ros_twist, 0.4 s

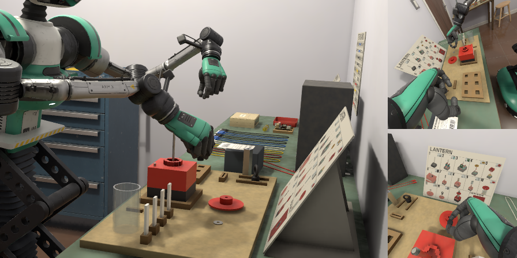R 547 -76 149, 5 49 -87, 100 -8 1, 4, tips 15 33 124, 16 58 125, 7 45 63, -10 43 56, -22 42 51. L 465 283 237, -15 -8 -99, -46 89 0, 16, tips 17 -25 107, 17 -69 108, 6 -44 74, -10 -40 66, -21 -39 60. Base. Camera 800 -1215 438, -23 95 -19, 97 24 4

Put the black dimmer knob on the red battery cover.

right_twist: {linear: {x: -0.213, y: -0.019, z: 0.005}, angular: {x: 0.00, y: 0.00, z: 0.62}}
right_gripper: {position: 0.000}
right_thumb: {thumb_x: 0.000, thumb_y: 0.000, thumb_z: 0.000}
right_index: {index_x: 0.000, index_y: 0.000, index_z: 0.000}
right_middle: {middle_x: 0.000, middle_y: 0.000, middle_z: 0.000}
right_ring: {ring_x: 0.000, ring_y: 0.000, ring_z: 0.000}
right_little: {little_x: 0.000, little_y: 0.000, little_z: 0.000}
left_twist: {linear: {x: 0.000, y: 0.000, z: 0.000}, angular: {x: 0.00, y: 0.00, z: 0.00}}
left_gripper: {position: 0.016}
left_thumb: {thumb_x: 0.000, thumb_y: 0.000, thumb_z: 0.000}
left_index: {index_x: 0.000, index_y: 0.000, index_z: 0.000}
left_middle: {middle_x: 0.000, middle_y: 0.000, middle_z: 0.000}
left_ring: {ring_x: 0.000, ring_y: 0.000, ring_z: 0.000}
left_little: {little_x: 0.000, little_y: 0.000, little_z: 0.000}
cmd_vel: {linear: {x: 0.000, y: 0.000}, angular: {z: 0.000}}
